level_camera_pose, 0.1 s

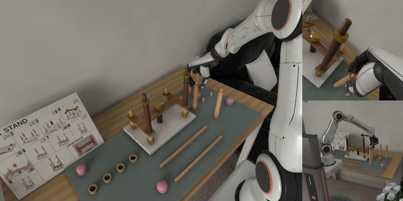R 189 592 804, 0 100 0, -76 0 65, 31, tips 22 40 176, 34 91 178, 9 93 178, -14 57 93, -30 56 84. Base. Camera 781, -6 65 76, 100 9 0
R547648451500600500424500565031t500500500i500500500m500500500r500500500l500500500 B500500500

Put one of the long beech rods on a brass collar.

R547648451500600500424500565029t500501500i500501500m500499500r500499501l500500501
